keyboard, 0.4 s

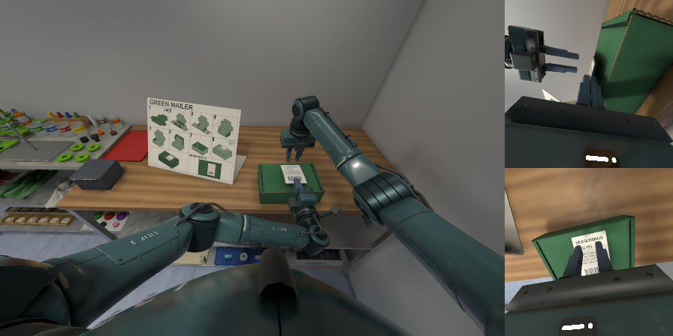R 154 428 498, 0 100 10, 100 0 3, 25. L 159 464 404, -2 5 100, -1 100 -5, 0. Base. Head 6 44. Camera 555, 0 69 72, 100 0 0

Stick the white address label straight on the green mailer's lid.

R> d1 f26 L> f1
